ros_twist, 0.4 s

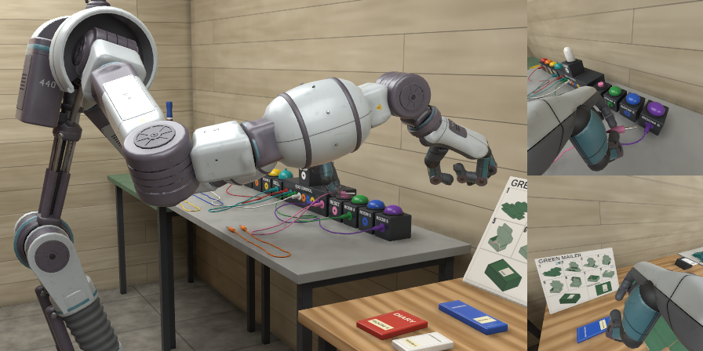R 583 -755 301, 30 36 -88, 76 -65 0, 10, tips 24 37 133, 26 80 135, 9 54 92. L 747 -79 139, 33 -32 -89, -62 -78 5, 0, tips 25 -43 133, 28 -70 135, 9 -56 79. Base. Camera -357 -1733 553, 45 88 -17, 89 -46 -1

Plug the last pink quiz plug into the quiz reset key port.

right_twist: {linear: {x: 0.000, y: 0.000, z: 0.000}, angular: {x: 0.00, y: 0.00, z: 0.00}}
right_gripper: {position: 0.010}
right_thumb: {thumb_x: 0.000, thumb_y: 0.000, thumb_z: 0.000}
right_index: {index_x: 0.000, index_y: 0.000, index_z: 0.000}
right_middle: {middle_x: 0.000, middle_y: 0.000, middle_z: 0.000}
left_twist: {linear: {x: 0.020, y: 0.162, z: -0.042}, angular: {x: -0.03, y: 0.02, z: 0.73}}
left_gripper: {position: 0.000}
left_thumb: {thumb_x: 0.000, thumb_y: 0.000, thumb_z: 0.000}
left_index: {index_x: 0.000, index_y: 0.000, index_z: 0.000}
left_middle: {middle_x: 0.000, middle_y: 0.000, middle_z: 0.000}
cmd_vel: {linear: {x: 0.000, y: 0.000}, angular: {z: 0.000}}
